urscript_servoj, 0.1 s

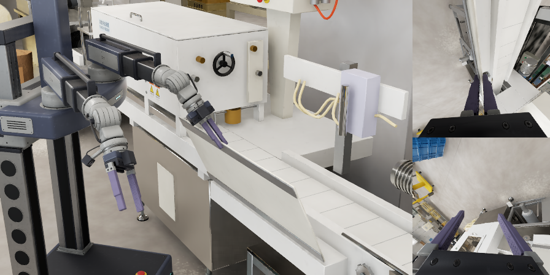R joints 48 84 84 0 -50 -48, 537 -702 1009, 44 -47 -77, 11 87 -47, 80. L joints -40 77 106 -23 -57 -5, 645 -231 1007, 63 -10 -77, 64 64 43, 7. Torso joints 703. Camera 1089 -1865 1664, -27 90 -35, 96 28 -2
servoj([0.8296, 0.084, 0.084, 0.0037, -0.8737, -0.8335]) # right
rq_move(0) # right
servoj([-0.6999, 0.077, 0.106, -0.3961, -0.9940, -0.0891]) # left
rq_move(233) # left
set_torso([0.703])

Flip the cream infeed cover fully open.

servoj([0.8304, 0.084, 0.084, 0.0057, -0.8733, -0.8349]) # right
servoj([-0.7431, 0.086, 0.114, -0.4655, -1.0950, -0.0433]) # left
rq_move(106) # left
